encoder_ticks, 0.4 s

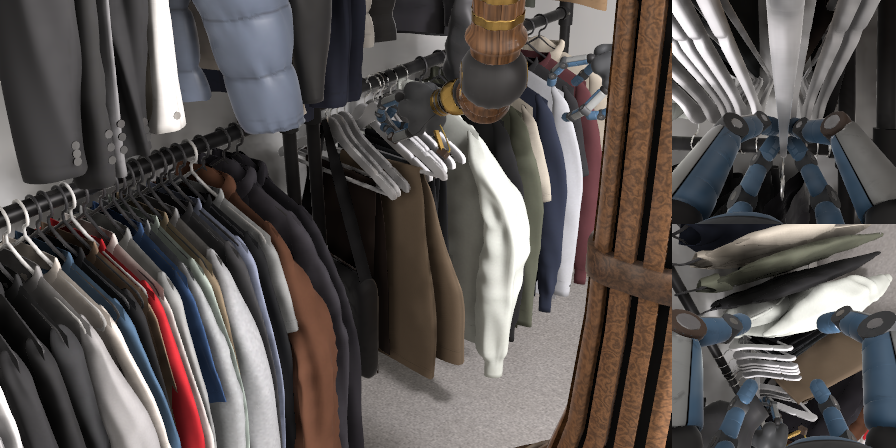R joints -50 -65 33 108 -29 -9 -47, 372 -530 1022, 76 0 -65, -32 87 -38, 109, tips 0 -64 179, 64 0 179, 0 64 179, -64 0 179. L joints -50 11 -1 64 -69 -43 41, 664 -189 1005, 90 -10 -42, -22 73 -64, 14, tips 0 16 177, 17 0 177, 1 -17 178, -16 0 177. Torso joints 722. Camera -543 1227 1636, 63 -64 -43, -73 -68 -5
1477,1304,2418,3273,1721,1951,1510,109,0,-64,179,64,0,179,0,64,179,-64,0,179,1480,2178,2036,2773,1258,1558,2510,14,0,16,177,17,0,177,1,-17,178,-16,0,177,722

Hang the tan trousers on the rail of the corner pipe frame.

1478,1304,2418,3273,1721,1950,1510,110,0,-64,179,65,0,179,0,65,179,-65,0,179,1481,2177,2034,2772,1242,1560,2529,0,0,-3,165,-12,1,159,-1,12,158,10,-1,159,722
